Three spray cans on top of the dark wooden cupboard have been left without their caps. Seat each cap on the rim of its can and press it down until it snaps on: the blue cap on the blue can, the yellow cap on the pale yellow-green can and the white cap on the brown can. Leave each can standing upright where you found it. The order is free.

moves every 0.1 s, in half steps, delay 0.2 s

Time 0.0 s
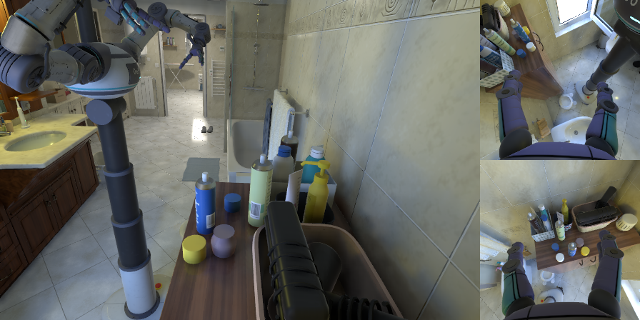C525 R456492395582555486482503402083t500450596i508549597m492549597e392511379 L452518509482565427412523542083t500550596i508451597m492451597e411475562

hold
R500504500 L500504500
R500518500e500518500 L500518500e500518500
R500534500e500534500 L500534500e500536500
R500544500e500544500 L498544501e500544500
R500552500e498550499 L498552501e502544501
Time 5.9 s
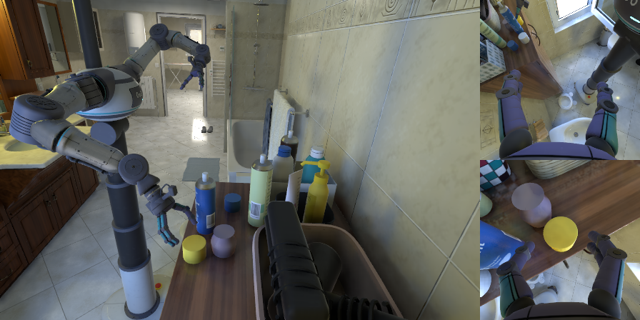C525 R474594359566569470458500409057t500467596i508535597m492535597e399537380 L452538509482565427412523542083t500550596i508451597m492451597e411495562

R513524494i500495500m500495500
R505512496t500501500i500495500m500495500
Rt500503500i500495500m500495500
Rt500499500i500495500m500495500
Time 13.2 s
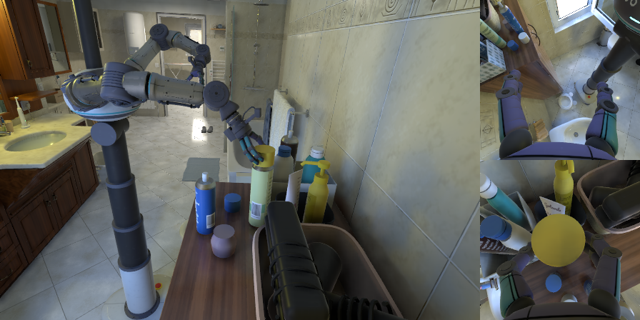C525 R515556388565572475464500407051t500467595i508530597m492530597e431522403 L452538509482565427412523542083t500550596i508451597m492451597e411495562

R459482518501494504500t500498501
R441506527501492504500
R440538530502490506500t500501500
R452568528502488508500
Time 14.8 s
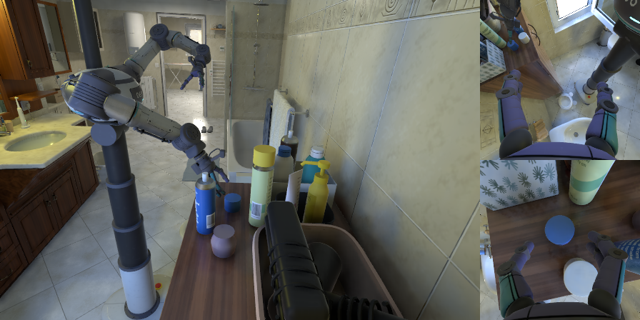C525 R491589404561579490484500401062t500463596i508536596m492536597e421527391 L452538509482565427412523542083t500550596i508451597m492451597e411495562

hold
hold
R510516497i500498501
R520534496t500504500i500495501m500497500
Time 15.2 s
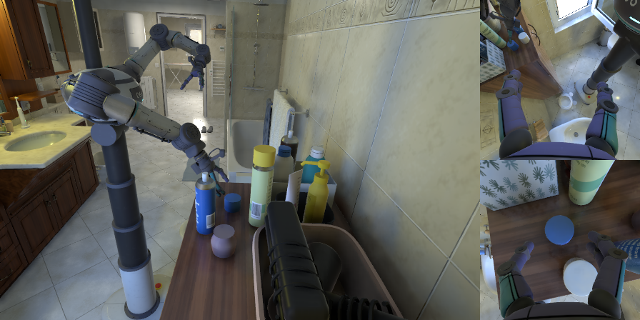C525 R492589404561579490484500401062t500463596i508536596m492536597e421527391 L452538509482565427412523542083t500550596i508451597m492451597e411495562

R524544497t500505500i500494500m500496500
R522544498m500496500
R518536499i500496500m500496500
R512524499i500495500m500496500
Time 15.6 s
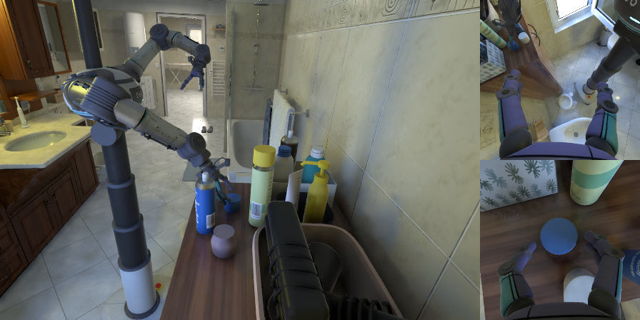C525 R496597404561579490484500401054t500467596i508531597m492533597e427531395 L452538509482565427412523542083t500550596i508451597m492451597e411495562

R506512498t500502500i500495500m500496500
Rt500503500i500495500m500496500
Rt500503500i500495500m500495500
Rt500503500i500495500m500495500
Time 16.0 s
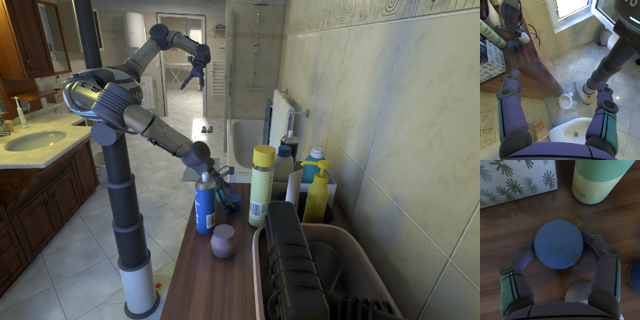C525 R498601403561579490484500401048t500469596i508527597m492529597e429533397 L452538509482565427412523542083t500550596i508451597m492451597e411495562

Rt500499500i500500499m500495500
Ri500501500m500495500
Rt500505500i500497500m500498500
Rt500512499i500492499m500495499
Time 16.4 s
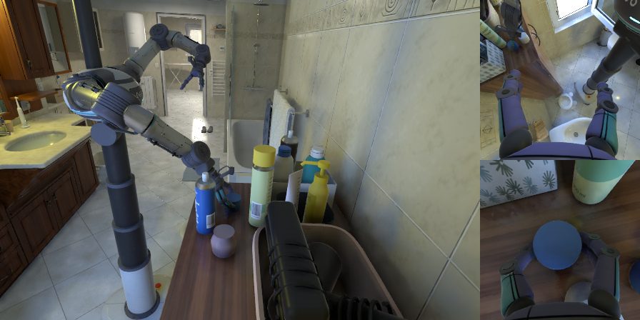C525 R498601403561579490484500401046t500468596i508526596m492525597e429533397 L452538509482565427412523542083t500550596i508451597m492451597e411495562

R498496501t500518497i500488498m500491498
R498476499m500489498
R495452497500504500500i500487497m500487497e483480484
R488430493501512502500i500486498
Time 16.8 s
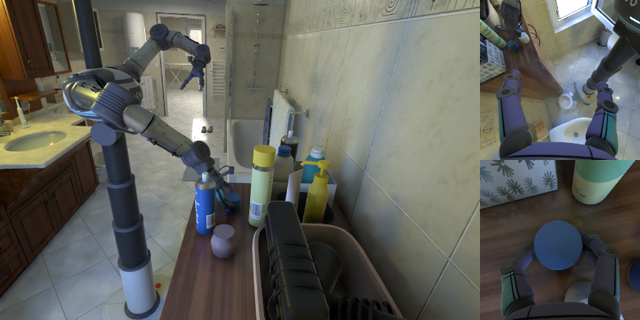C525 R498598403561579490484500401042t500472596i508524597m492525597e428532397 L452538509482565427412523542083t500550596i508451597m492451597e411495562

R480412487501520502500
R474408482501528502500i500487498
R470408482501532502500
R469408478501532502500
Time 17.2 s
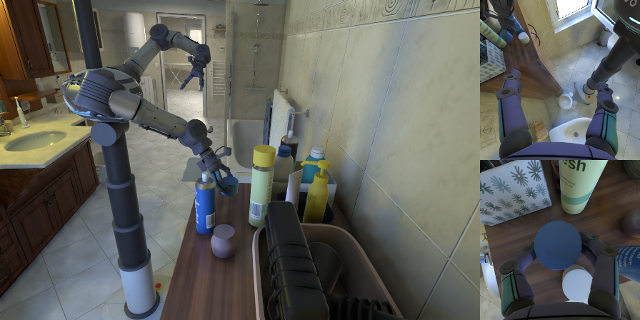C525 R494581401558580482470500405041t500471596i508523597m492524597e421524392 L452538509482565427412523542083t500550596i508451597m492451597e411495562

R472412477501528502500
R477424479501522502500
R480442483500516500500
R489468491498508501500
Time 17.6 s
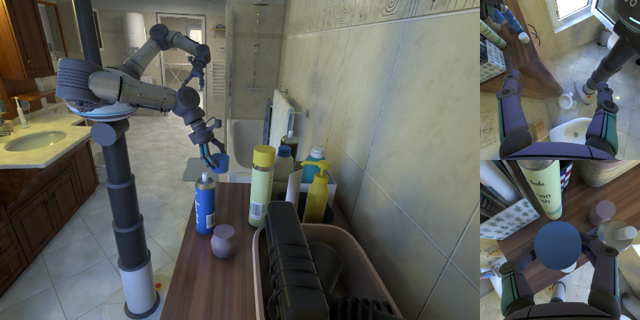C525 R488562396552581471451500413041t500471596i508523597m492524597e414518389 L452538509482565427412523542083t500550596i508451597m492451597e411495562

hold
hold
hold
hold
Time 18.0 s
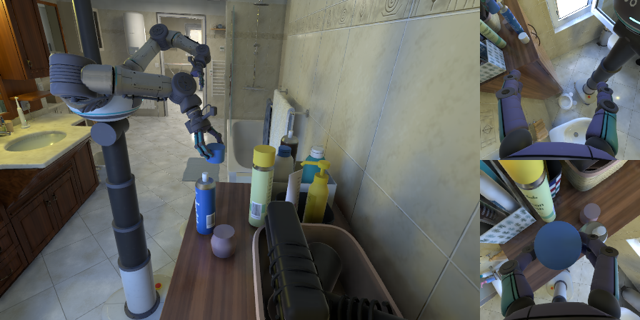C525 R486558394550580469448500415041t500471596i508523597m492524597e413517389 L452538509482565427412523542083t500550596i508451597m492451597e411495562

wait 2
R497496488t500523495i500482495m500482496
R493492477t500528491i500477493m500478494
R492494471t500529491
R492496471t500529490i500476492m500477493
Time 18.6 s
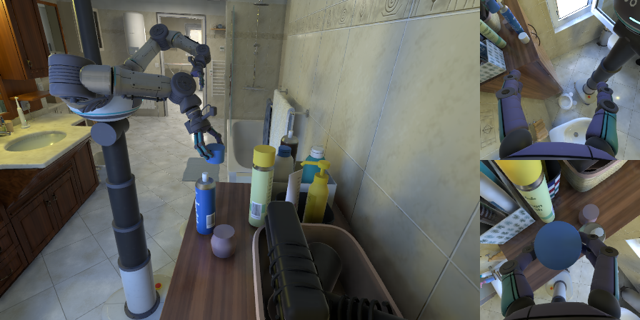C525 R486558392550580469448499415040t500472596i508523597m492524597e412518388 L452538509482565427412523542083t500550596i508451597m492451597e411495562

R490496474
R490498474
R492500473
R493502475
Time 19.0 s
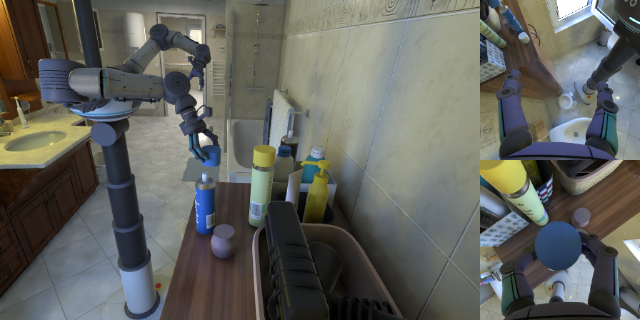C525 R484557386550580469448499415039t500473596i508523597m492524597e409520386 L452538509482565427412523542083t500550596i508451597m492451597e411495562

R493504477
R494506479
R495512483
R494518487
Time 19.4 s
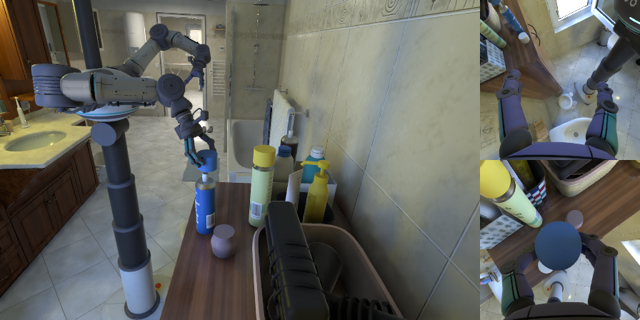C525 R483558381550580469448500415039t500473596i508523597m492524597e406522384 L452538509482565427412523542083t500550596i508451597m492451597e411495562

R496522493
R499522496
R499518498
R500514500
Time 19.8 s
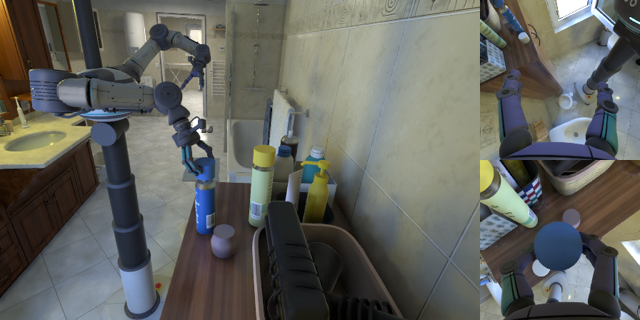C525 R482563379550580469448499415040t500472595i508523597m492524597e406524383 L452538509482565427412523542083t500550596i508451597m492451597e411495562

R500516500
R498518501
R498524501
R499528498
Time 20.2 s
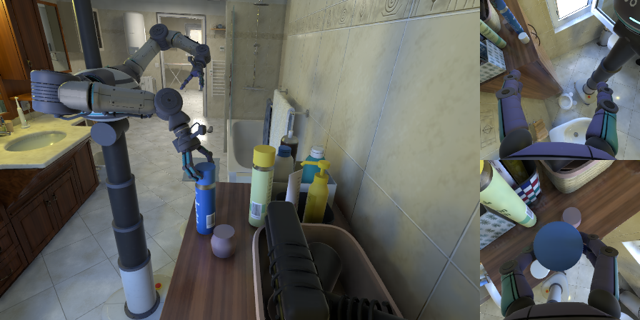C525 R482565379551580468448500415041t500472595i508524597m492525597e406525383 L452538509482565427412524542083t500550596i508451597m492451597e411495562

R499528498
R499524498
R501512496
R501500496
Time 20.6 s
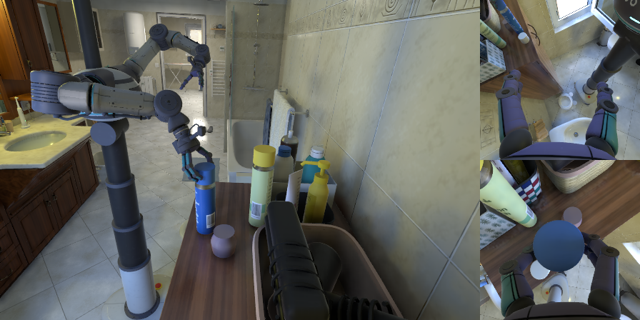C525 R482565379552579468448500415041t500473595i508524596m492525596e406525383 L452538510482565426412524542083t500550596i508451597m492451597e411495562

R501494496
R499490498
R498490501
hold
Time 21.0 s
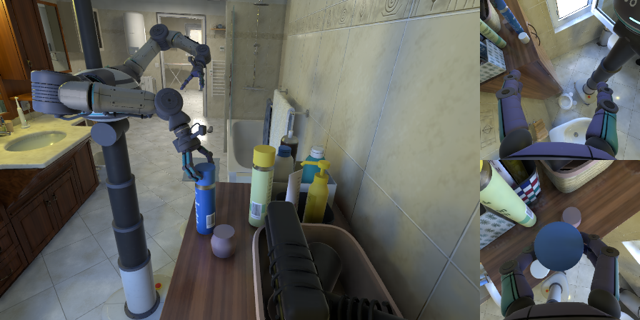C525 R482564378550581469448499415041t500473595i508524597m492525596e406524383 L452538509482565427412523542083t500550596i508451597m492451597e411495562

hold
hold
R500498500
R500500500t500515497i500487498m500487498
